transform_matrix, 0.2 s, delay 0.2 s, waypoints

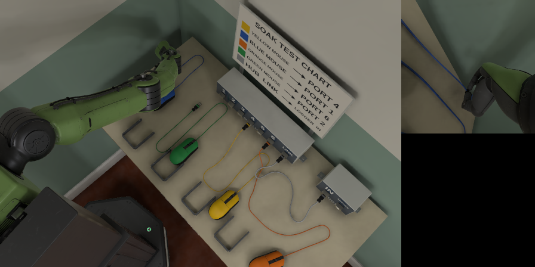R 177 -752 26, -6 -54 -84, 100 -10 -1, 3, tips 18 34 106, 18 58 108, 7 46 62, -10 43 55. Base. Camera -423 -172 1376, 22 -27 -94, -79 -61 -1
matrix: 0.075 0.995 -0.062 0.177 0.834 -0.097 -0.544 -0.752 -0.547 -0.011 -0.837 0.026; gripper: 0.003; thumb: 0.018 0.034 0.106; index: 0.018 0.058 0.108; middle: 0.007 0.046 0.062; ring: -0.010 0.043 0.055
base: 0.000 0.000 0.000

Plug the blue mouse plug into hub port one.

matrix: 0.002 1.000 -0.026 0.196 0.886 -0.014 -0.464 -0.737 -0.464 -0.022 -0.885 0.060; gripper: 0.000; thumb: 0.018 0.045 0.100; index: 0.020 0.048 0.102; middle: 0.007 0.045 0.061
base: 0.001 0.000 0.000
